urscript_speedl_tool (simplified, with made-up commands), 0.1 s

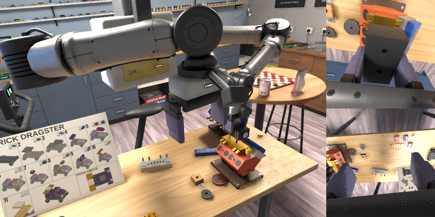R 51 213 365, 0 100 0, -86 0 -52, 94. L 241 439 717, -1 100 1, 91 1 41, 49. Base. Camera 645, -4 43 90, 100 8 0

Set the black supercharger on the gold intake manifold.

right: speedl(in_tool([0.000, 0.000, 0.000, 0.00, 0.00, 0.00]), a=5)
right: rq_move(0)
left: speedl(in_tool([0.000, 0.000, 0.026, 0.00, 0.00, 0.00]), a=5)
left: rq_move(148)
set_base([0.000, 0.000, 0.00])
